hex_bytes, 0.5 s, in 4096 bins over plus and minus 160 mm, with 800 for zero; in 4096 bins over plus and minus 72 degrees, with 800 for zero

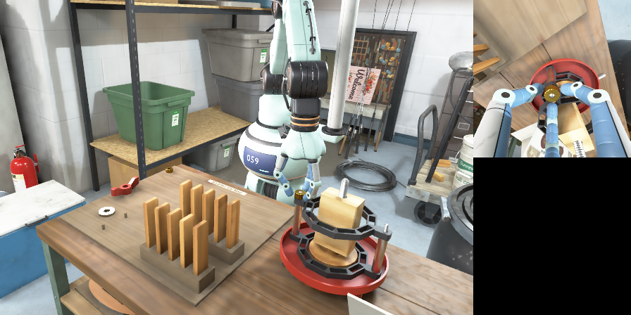R 161 377 700, 6 100 -3, 99 -6 -12, 32, tips 0 -24 147, 21 12 146, -21 12 146. Base. Camera 549, 2 39 92, 100 -4 0

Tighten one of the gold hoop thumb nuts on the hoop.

8047FF81F816827199C58800800800800800800800800800800800800
